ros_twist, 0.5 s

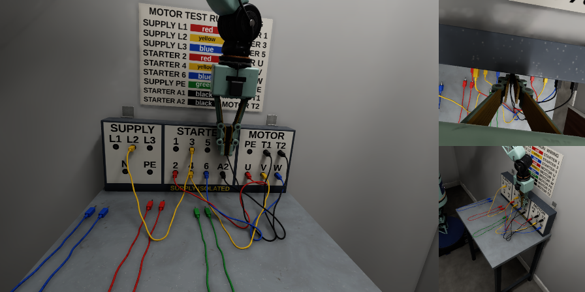R 795 -455 168, 13 6 -99, 41 -91 0, 12. Base. Camera 156 -617 337, 93 27 -24, 29 -95 7

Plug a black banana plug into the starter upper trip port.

twist: {linear: {x: -0.001, y: -0.002, z: 0.000}, angular: {x: 0.00, y: 0.00, z: 0.00}}
gripper: {position: 0.000}
cmd_vel: {linear: {x: 0.000, y: 0.000}, angular: {z: 0.001}}
